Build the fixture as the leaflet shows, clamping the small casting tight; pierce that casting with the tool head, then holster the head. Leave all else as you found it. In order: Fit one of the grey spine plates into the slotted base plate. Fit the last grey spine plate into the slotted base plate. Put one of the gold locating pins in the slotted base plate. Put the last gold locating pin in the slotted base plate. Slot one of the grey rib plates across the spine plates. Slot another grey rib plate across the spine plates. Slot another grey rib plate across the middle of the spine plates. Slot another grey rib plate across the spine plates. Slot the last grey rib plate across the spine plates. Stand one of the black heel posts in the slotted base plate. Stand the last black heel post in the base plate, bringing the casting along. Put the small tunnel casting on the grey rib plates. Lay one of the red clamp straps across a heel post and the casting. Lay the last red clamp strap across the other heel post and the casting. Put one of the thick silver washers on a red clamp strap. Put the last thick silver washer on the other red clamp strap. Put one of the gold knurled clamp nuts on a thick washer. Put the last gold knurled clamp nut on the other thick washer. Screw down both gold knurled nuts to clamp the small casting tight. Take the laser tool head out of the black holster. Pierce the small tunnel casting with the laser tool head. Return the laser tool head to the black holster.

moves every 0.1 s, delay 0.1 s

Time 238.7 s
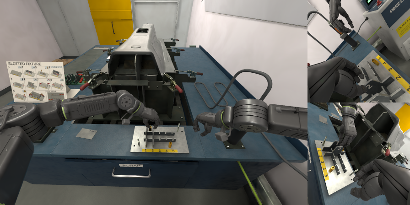C540 R547598323500600500451500587013t513527605i520553606m505552605r492534555l482533550e623542263 L496611341505600507400505493013t512473605i520448605m505447606r492466556l482467550e406558300 E500540

L466487485497478500500
L466490485498477500500
L467490485498477500500
L467490484497477501500
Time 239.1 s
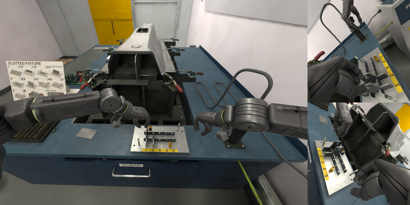C540 R548598323500600500451500587013t513527605i520553606m505552605r492534555l482533550e623542263 L484606337503600506406505467013t512473605i520448605m505447606r492466556l482467550e395553292 E500540

L467490484497477501500
L467490484497477501500
L466490485498477500500
L467490485498477500500
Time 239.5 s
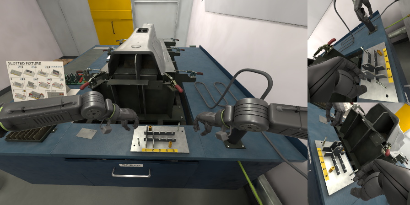C540 R548598323500600500451500587013t513527605i520553606m505552605r492534555l482533550e623542264 L473603332502600504419503442013t512473605i520448605m505447606r492466556l482467550e386551282 E500540

L467491485498477501500e480496471
L467491485498477501500e482495471
Re499501502 L468491485498478501500
L471492486498481501500
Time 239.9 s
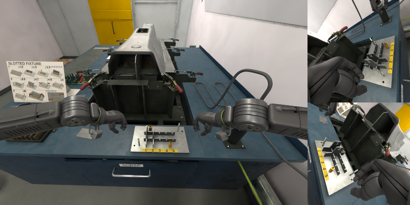C540 R548599323500600500451500587013t513527605i520553606m505552605r492534555l482533550e623542264 L462600327501600502437502422013t512473605i520448605m505447606r492466556l482467550e379551271 E500540

L480494490498487501500
hold
hold
hold
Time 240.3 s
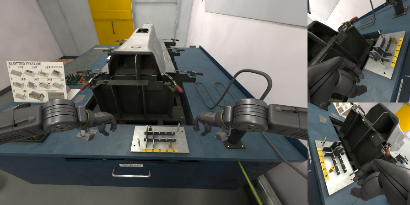C540 R548598323500600500451500587013t513527605i520553606m505552605r492534555l482533550e623543264 L455598324500600500450500414013t512473605i520448605m505447606r492466556l482467550e377551267 E500540

hold
hold
B500501500
B499504500
